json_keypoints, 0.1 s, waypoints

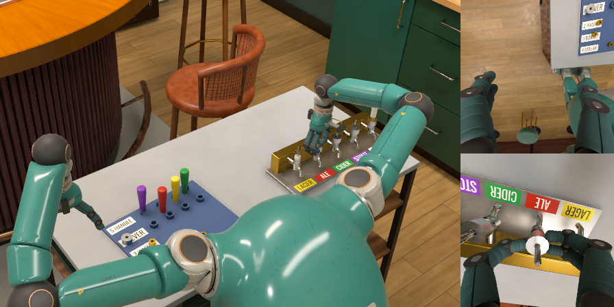R 496 -447 87, 0 0 -100, -40 92 0, 25, tips 0 -22 130, 12 19 131, -12 19 131. L 276 421 308, 0 -1 -100, 0 -100 1, 126, tips 0 75 145, 12 -74 147, -12 -74 147. Base. Camera -745 634 1335, 67 -41 -62, -50 -87 4
{"right": {"points": [496.4, -446.5, 207.0, 504.9, -467.0, 87.0, 486.9, -426.1, 87.1], "thumb": [0.0, -22.5, 129.6], "index": [11.5, 19.2, 130.8], "middle": [-11.5, 19.2, 130.6]}, "left": {"points": [276.8, 421.8, 427.6, 276.3, 347.9, 308.1, 276.1, 494.0, 307.1], "thumb": [0.0, 75.1, 145.4], "index": [11.5, -74.1, 146.5], "middle": [-11.5, -74.1, 146.5]}, "base": [0.0, 0.0, 0.000]}

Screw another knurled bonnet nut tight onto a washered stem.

{"right": {"points": [496.7, -446.1, 208.0, 492.9, -460.9, 88.0, 501.1, -431.8, 87.9], "thumb": [0.0, -17.1, 127.2], "index": [11.5, 14.7, 129.2], "middle": [-11.5, 15.4, 129.0]}, "left": {"points": [276.8, 421.3, 427.9, 276.8, 348.2, 307.9, 276.8, 494.3, 307.8]}, "base": [-0.2, -0.1, 0.000]}
